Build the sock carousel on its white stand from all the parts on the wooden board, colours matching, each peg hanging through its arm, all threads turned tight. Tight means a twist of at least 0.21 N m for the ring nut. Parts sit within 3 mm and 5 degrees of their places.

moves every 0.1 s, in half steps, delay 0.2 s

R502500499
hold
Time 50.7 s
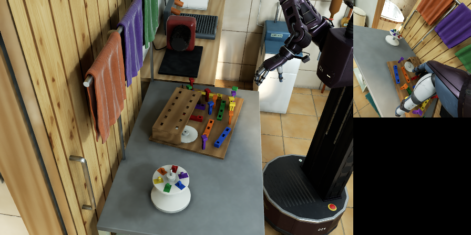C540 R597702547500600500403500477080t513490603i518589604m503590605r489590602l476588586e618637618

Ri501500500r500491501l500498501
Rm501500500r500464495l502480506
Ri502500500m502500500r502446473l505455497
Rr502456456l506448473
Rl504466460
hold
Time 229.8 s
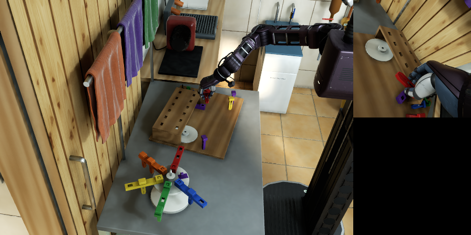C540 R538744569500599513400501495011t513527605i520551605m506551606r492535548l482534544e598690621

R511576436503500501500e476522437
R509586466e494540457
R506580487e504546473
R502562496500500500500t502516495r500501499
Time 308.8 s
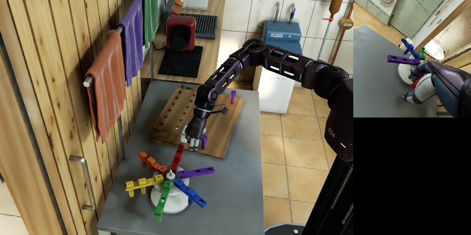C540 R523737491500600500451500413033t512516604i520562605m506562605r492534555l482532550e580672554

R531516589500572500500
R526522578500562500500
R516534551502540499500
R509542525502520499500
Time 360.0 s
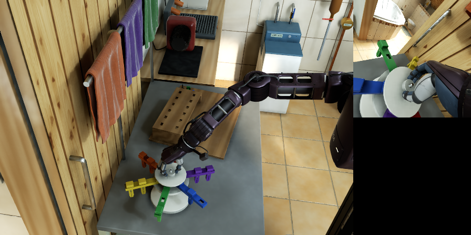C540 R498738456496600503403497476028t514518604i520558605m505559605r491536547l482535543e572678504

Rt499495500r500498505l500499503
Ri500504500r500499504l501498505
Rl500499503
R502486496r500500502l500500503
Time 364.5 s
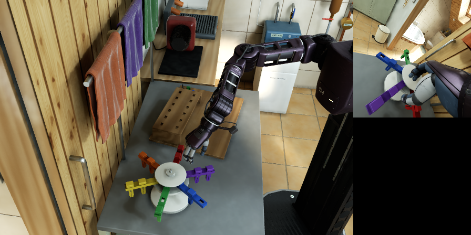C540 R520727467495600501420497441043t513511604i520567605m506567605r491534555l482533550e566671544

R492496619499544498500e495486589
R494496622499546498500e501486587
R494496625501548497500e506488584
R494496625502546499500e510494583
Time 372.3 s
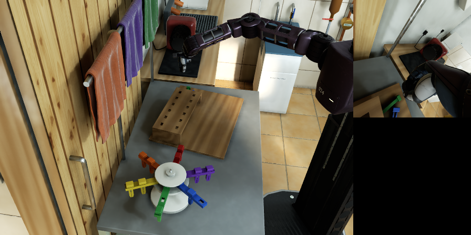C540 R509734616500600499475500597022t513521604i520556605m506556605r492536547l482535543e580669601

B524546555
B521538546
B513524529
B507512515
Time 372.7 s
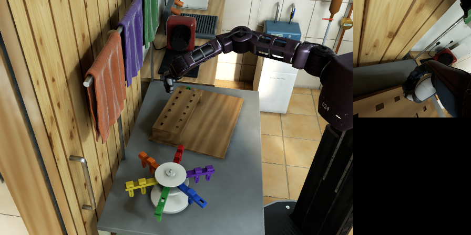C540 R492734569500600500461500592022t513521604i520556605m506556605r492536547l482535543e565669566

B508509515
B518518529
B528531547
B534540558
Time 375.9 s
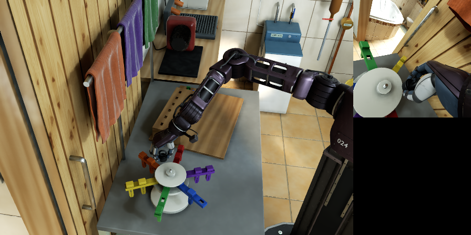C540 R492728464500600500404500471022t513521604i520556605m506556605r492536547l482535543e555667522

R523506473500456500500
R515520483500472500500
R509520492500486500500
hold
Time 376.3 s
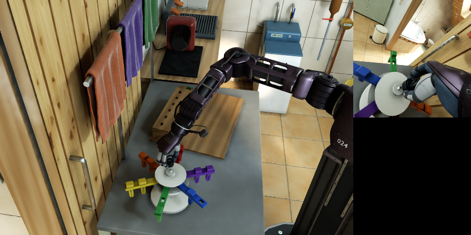C540 R497727457500600500423500436022t513521604i520556605m506556605r492536547l482535543e555667523

hold
hold
R503502501
R502504499
R500506500
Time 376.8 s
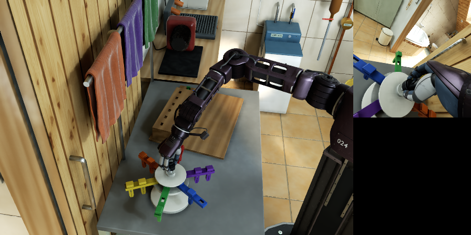C540 R498730456500600500427500431022t513521604i520556605m506556605r492536547l482535543e555667523

R500504500502500499500
R501506502
R503508501
R503510501
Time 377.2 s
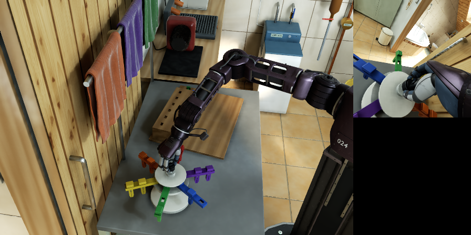C540 R498731457500600500427500431022t513521604i520556605m506556605r492536547l482535543e555668522

R502510499
R502510499
R503510498
R502508499
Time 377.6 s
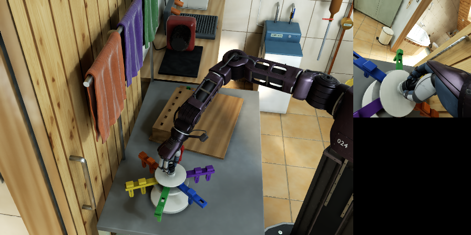C540 R498733457501600500427501431022t513521604i520556605m506556605r492536547l482535543e555668522

R502504499
hold
hold
R502500499500532500500
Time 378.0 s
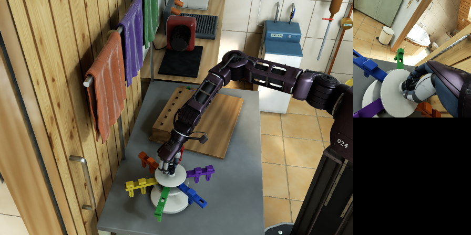C540 R498734457500600500427501431022t513521604i520556605m506556605r492536547l482535543e554668522

R502500499500566500500
R501498497501590502500
R501500497501598502500
R501500497498602501500
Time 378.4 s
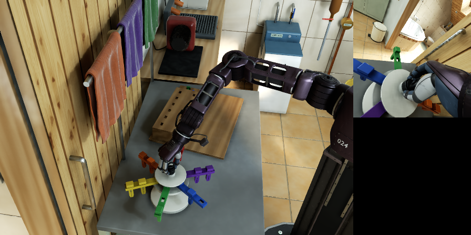C540 R498734457501600500412501453022t512521604i520556605m506556605r492536547l482535543e553668520

R501500497498604501500t503517496m499491497
R501500497500606500500e471496424
R501500497500606500500
R503502498502604499500e477454394
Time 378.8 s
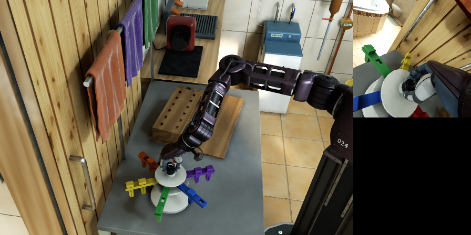C540 R498734457500600500401500511022t512520604i520555605m506555605r492536547l482535543e550669512

R503502498502604499500t504517496i499494498m499493497e484428370
R500498500500582500500t502507499i500497499m500496499e494436393
R499498498501544502500t499499500i500499500m501500500
R499498498500514500500t500497500i500502500m501502500
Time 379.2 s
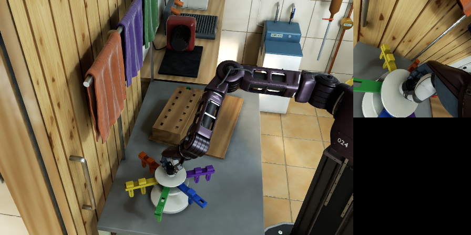C540 R498735457500600500431500572022t512520604i520556605m505555605r492536547l482535543e545662493

Rt501495500i500504500m500504500
Rt501494500i500508500m500508500r500500501l500499502
Rt501495500r500497503
Rt501499500r500499505l501498505
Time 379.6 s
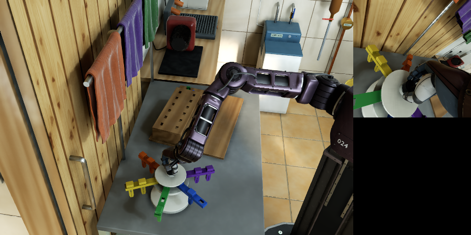C540 R497734457500600501447499585028t511517605i520557605m506558605r492536547l482535543e545658485

R504498500r500499503l500499503
R503498501500474500500r500500502
R503498501500436500500r500500502l500500501
R504500500499404498500l501500501
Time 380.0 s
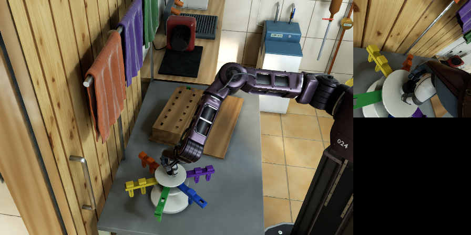C540 R497734456500600501446499584038t512514605i520564605m506565606r492534552l482533547e545658486

R506500498499392498500r500500502e515526614
R504500500497392499500r500500502l500500501e521550619
R501498502498394501500l500500501e529556617
R501496502499394503500l500500501
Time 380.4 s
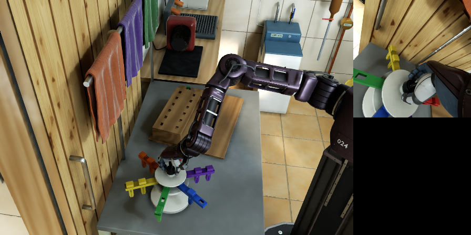C540 R498735456501600500407501536037t513514605i520564605m506565606r492534554l482533548e548661505

R501496502499392503500r500500501l500500501
R502500499500398500500
R502500499499410498500
R502498499499418498500
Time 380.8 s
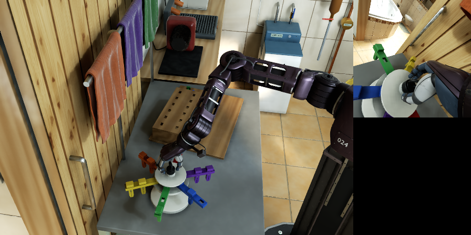C540 R498734456500600501404500474037t513514605i520564605m506565606r492534555l482533549e552666517

R500498500498422501500
R500498500499422503500
R502498499501420502500
R503498498500410500500
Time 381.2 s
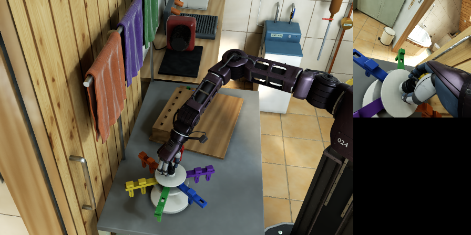C540 R498734456501600501434501425037t513514605i520564605m506565606r492534555l482533549e554667521

R504498495499398498500t500505500i500495500m500494500
R504498495497392499500e471550421
R504498495498400501500t500505500m500494500
R504502500500436500500t500505500i500495500m500494500
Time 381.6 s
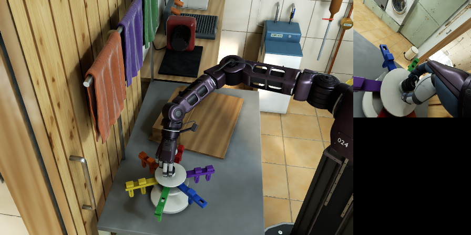C540 R497734457500600501487501401036t513515605i520563605m506564606r492534555l482533549e551671514

Ri500495500m500494500
Rt500499500i500495500m500494500
Rt500502499i499499500m500498499
R504498502t501509498i499497499m500496498r500500499
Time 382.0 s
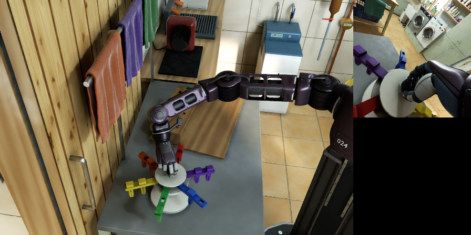C540 R497735456500600500533500406025t513519605i521557606m506556606r492534555l482533549e547677501

R504498502501526502500t501517496i499494498m499494497r500500497l501500498
R502496503501564502500t502519495i499492497m499492496
R505494504501594502500i499492498
R504494502498600501500i498491498m500492497r500500498l500500498
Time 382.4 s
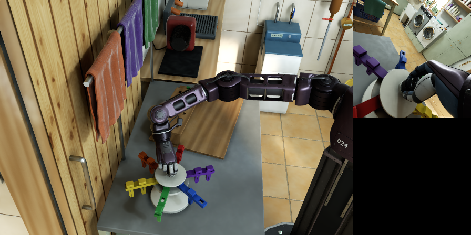C540 R497735456500600501529501404023t512520604i520556605m505555605r492534554l482533549e547677503

R504496500498598501500t503515496r500500498
R504496500498590501500i498490497r500500498l500500498
R506496498498586501500e513482527
R505496497498584501500r500500498l500501498
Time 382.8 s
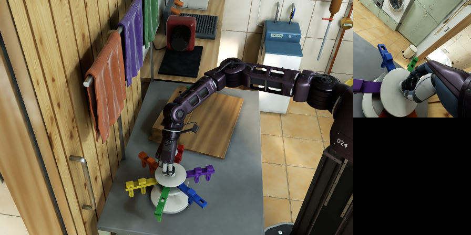C540 R497735457500600501466501406022t512521604i520557605m505555605r492534552l482533546e553673519

R505496497498586501500
R503496498499590503500
R502496496501598502500t504516496r500501498l500501498
R502496496501604502500
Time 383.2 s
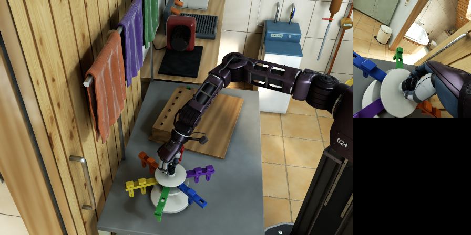C540 R498735457501600500420501439022t511521604i520557605m505555605r492534550l482534544e555671522

R502496496499608503500
R502496496499606503500e469494429
R501496494500602500500i499491498r499501499e466474413
R501498494502598499500
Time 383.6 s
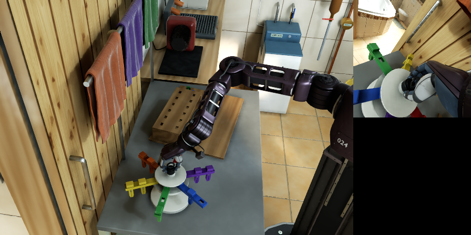C540 R498735457500600500401500511022t511521604i520557605m505554605r492535548l482535543e550672512

R501498494503600501500
R501496497503600501500t504513497i499493498m500494498r500501500e487426371
R498492497502570503500t501504499i499498499m500498499r501500500e497450409
R496494498t500499500i500501500m500501500e500482460
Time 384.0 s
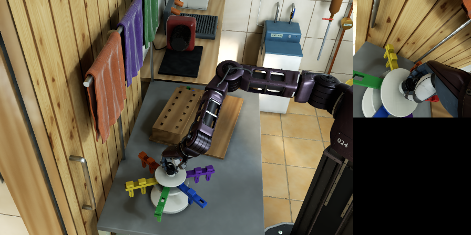C540 R498735457501600500423501564022t511521604i520557605m505555605r491535547l482535543e546664497

Rt501496500i500503500m500503500r500499500e500496488
Rt501495500i500505500m500504500
Rt503494500i500506500m500509500r499500503l500499503
Rt502496500m500507500r500499503
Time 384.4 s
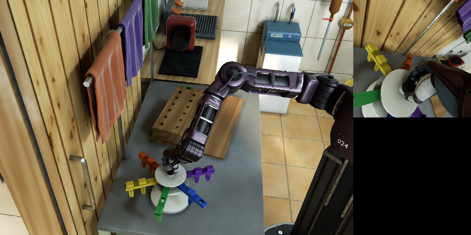C540 R498735457500600500447500585026t509518604i520558605m505557606r492535547l482535542e545658486

Rt502499500r500499506l500498505
R504498500500494500500m500501499l500499502
R503498501500460500500
R503498501500422500500r500500502l501500501
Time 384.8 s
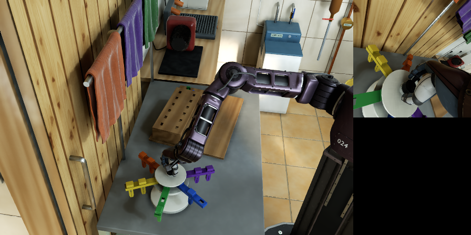C540 R497734457500600501446499584038t512513604i520564605m505565606r492534551l482534546e545658485

R504498500499398498500r500500502l500500502e511510600
R504498500499392498500e517540617
R503498501500392500500l500500501e525556617
R501498502501392502500l501500501
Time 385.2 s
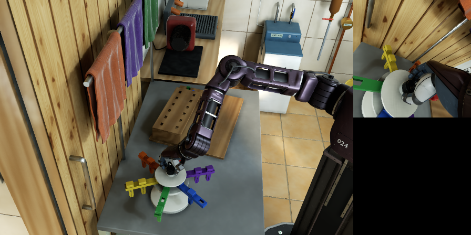C540 R498734456500600500412500547037t513514604i520564605m505565605r492534555l482533548e547660502

R502498499500392500500e530534585
R502496499498394501500
R501498502498402501500l500500501
R503500501500412500500
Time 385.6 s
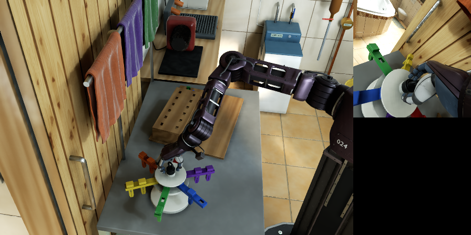C540 R498734456501600501403501476037t513514604i520564605m505565605r492534555l482533549e553667518

R502500499500420500500
R499498498500424500500
R499498498500424500500
R501498497500416500500
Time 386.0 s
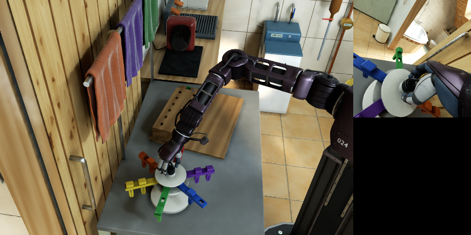C540 R498734457500600501433501426037t513514604i520564605m505565605r492534555l482533550e554668521

R503498498500404500500
R505498497499394498500t500505500i500495500m501496500e476544437
R505498497499390498500
R505502497499412498500t500505500i500495500m500496500
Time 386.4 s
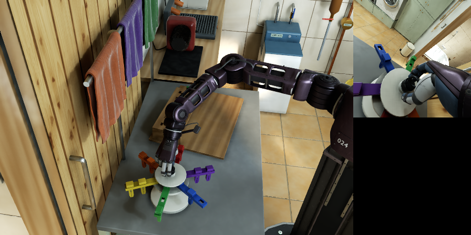C540 R497734457500600502476501403037t513514604i520564605m505565605r492534555l482533550e552670517

R502496496498452501500t500504500i500495500m500496500
R504496500t500504500i500495500m500496500
Rt500499500i500495500m500496500
Ri499500500m500496501
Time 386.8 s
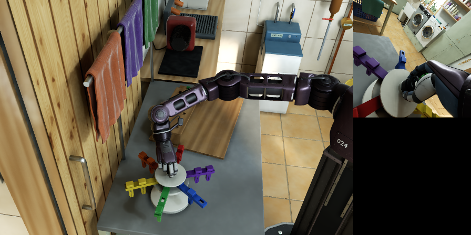C540 R498734456500600500532500405028t513519604i520558605m505560605r492534555l482533550e547677502

Rm500498501
Rt501508499i499495499m500498499
R501500502500522500500t501514497i499492498m500496498r500500498l500500498
R498500501501560502500t501511498i500493498m500497498l501500498
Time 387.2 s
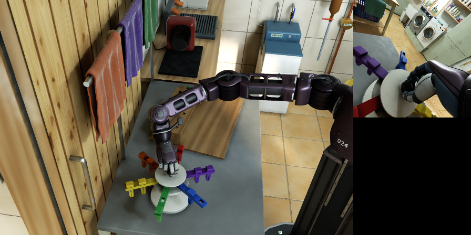C540 R498734456500600500533500406027t513518605i520558606m505556606r492534555l482533550e547677502

R501500502501590502500t501511498i499492498m500496498r500500497
R501500502498600501500t501512497m499495498l501500498
R501500502498598501500t501514497i498490498m499494498r500500498e526474564
R502500499498590501500t502515496i498489497m499493498r500500498l500500498
